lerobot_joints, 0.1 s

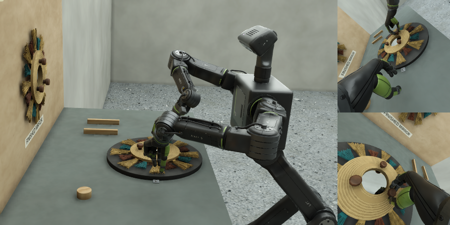R joints 107 23 -110 128 61 -88 121, 401 -58 902, 1 0 -100, 97 -22 0, 19, tips 13 30 124, 23 65 125, 6 64 125, -10 42 57, -22 41 51. L joints 102 73 -100 104 121 -64 -51, 428 281 941, 0 0 -100, -26 96 0, 35, tips 16 -22 124, 23 -72 126, 7 -72 125, -10 -41 66, -21 -39 60. Torso joints 359. Base. Camera 508 1628 1580, -7 -95 -31, -100 6 6
{"right_j1.pos": 106.7, "right_j2.pos": 22.7, "right_j3.pos": -110.2, "right_j4.pos": 127.9, "right_j5.pos": 60.6, "right_j6.pos": -87.8, "right_j7.pos": 121.5, "right_grip.pos": 20, "right_thumb_x.pos": 13.4, "right_thumb_y.pos": 29.9, "right_thumb_z.pos": 124.0, "right_index_x.pos": 23.4, "right_index_y.pos": 64.6, "right_index_z.pos": 125.1, "right_middle_x.pos": 5.6, "right_middle_y.pos": 63.5, "right_middle_z.pos": 125.2, "right_ring_x.pos": -9.8, "right_ring_y.pos": 42.1, "right_ring_z.pos": 56.5, "right_little_x.pos": -21.8, "right_little_y.pos": 41.2, "right_little_z.pos": 51.4, "left_j1.pos": 101.8, "left_j2.pos": 72.9, "left_j3.pos": -100.5, "left_j4.pos": 103.7, "left_j5.pos": 121.3, "left_j6.pos": -64.2, "left_j7.pos": -50.9, "left_grip.pos": 36, "left_thumb_x.pos": 15.6, "left_thumb_y.pos": -22.0, "left_thumb_z.pos": 124.3, "left_index_x.pos": 23.4, "left_index_y.pos": -71.8, "left_index_z.pos": 125.8, "left_middle_x.pos": 6.6, "left_middle_y.pos": -71.6, "left_middle_z.pos": 125.4, "left_ring_x.pos": -10.0, "left_ring_y.pos": -40.6, "left_ring_z.pos": 66.3, "left_little_x.pos": -21.0, "left_little_y.pos": -39.3, "left_little_z.pos": 59.6, "t1.pos": 358.7, "forward.pos": 0.0, "left.pos": 0.0, "turn_left.pos": 0.0}

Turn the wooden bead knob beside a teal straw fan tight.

{"right_j1.pos": 105.8, "right_j2.pos": 13.6, "right_j3.pos": -108.6, "right_j4.pos": 118.2, "right_j5.pos": 74.4, "right_j6.pos": -99.7, "right_j7.pos": 143.4, "right_grip.pos": 5, "right_thumb_x.pos": 17.3, "right_thumb_y.pos": 46.3, "right_thumb_z.pos": 118.9, "right_index_x.pos": 22.7, "right_index_y.pos": 57.4, "right_index_z.pos": 123.3, "right_middle_x.pos": 5.5, "right_middle_y.pos": 55.1, "right_middle_z.pos": 122.1, "right_ring_x.pos": -9.9, "right_ring_y.pos": 41.9, "right_ring_z.pos": 56.5, "right_little_x.pos": -21.3, "right_little_y.pos": 41.0, "right_little_z.pos": 51.7, "left_j1.pos": 101.8, "left_j2.pos": 72.9, "left_j3.pos": -100.4, "left_j4.pos": 103.6, "left_j5.pos": 121.4, "left_j6.pos": -64.3, "left_j7.pos": -50.9, "left_grip.pos": 36, "left_thumb_x.pos": 15.4, "left_thumb_y.pos": -22.2, "left_thumb_z.pos": 124.3, "left_index_x.pos": 24.1, "left_index_y.pos": -72.0, "left_index_z.pos": 125.8, "left_middle_x.pos": 6.6, "left_middle_y.pos": -71.5, "left_middle_z.pos": 125.4, "left_ring_x.pos": -10.0, "left_ring_y.pos": -40.6, "left_ring_z.pos": 66.3, "left_little_x.pos": -20.7, "left_little_y.pos": -39.3, "left_little_z.pos": 59.7, "t1.pos": 358.2, "forward.pos": 0.0, "left.pos": 0.1, "turn_left.pos": 0.0}
